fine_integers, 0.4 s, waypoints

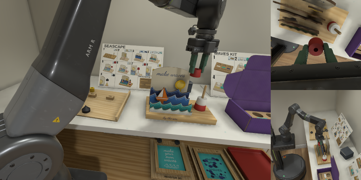R 470 -422 232, 0 0 -100, 41 -91 0, 38. Base. Camera -99 -218 377, 91 7 -41, 10 -99 5
46959,-42157,23249,-30684,-6548,54,3768,0,0,0

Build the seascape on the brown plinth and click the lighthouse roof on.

50969,-49318,20653,-30723,-6555,-18,2791,-4,-4,-2
